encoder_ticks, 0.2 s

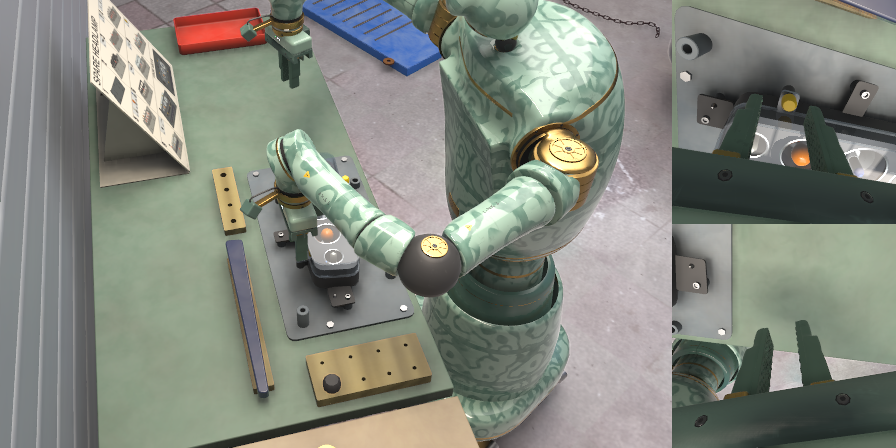R joints 115 60 -85 115 -122 127 -10, 453 -278 173, 0 0 -100, 37 -93 0, 22. L joints 103 32 -85 97 131 -118 -73, 525 137 103, 0 0 -100, 5 -100 0, 39. Torso joints 238. Base. Camera 677 1020 1083, -17 -67 -72, -97 24 0
3353,2729,1083,3357,655,3490,1934,22,3221,2416,1085,3153,3539,707,1221,39,238,0,0,2048

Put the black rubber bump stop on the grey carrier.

3352,2728,1083,3356,655,3490,1934,22,3235,2465,1087,3102,3555,690,1212,44,238,0,0,2048
